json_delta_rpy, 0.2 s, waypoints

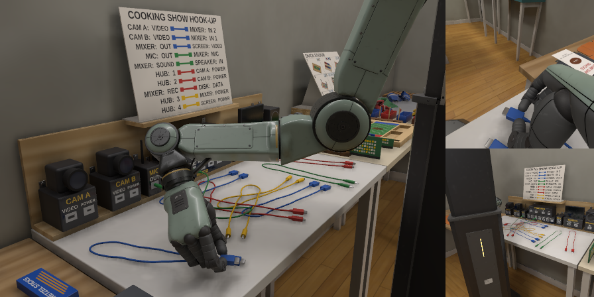R 413 -67 32, -45 15 -88, 41 91 -6, 5, tips 22 38 128, 24 72 131, 8 53 76, -13 50 68. Base. Camera 624 500 426, -33 -90 -27, -94 35 -1

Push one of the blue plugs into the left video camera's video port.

{"arm": {"position": {"x": 4.0, "y": 4.7, "z": 5.9}, "rotation": {"roll": 0.0, "pitch": 0.0, "yaw": -5.5}, "grip": 0.00, "thumb": {"thumb_x": 3.6, "thumb_y": 23.6, "thumb_z": -12.8}, "index": {"index_x": 4.9, "index_y": -22.9, "index_z": -14.8}, "middle": {"middle_x": 0.0, "middle_y": 0.0, "middle_z": -0.1}, "ring": {"ring_x": 0.0, "ring_y": 0.7, "ring_z": -1.3}}}
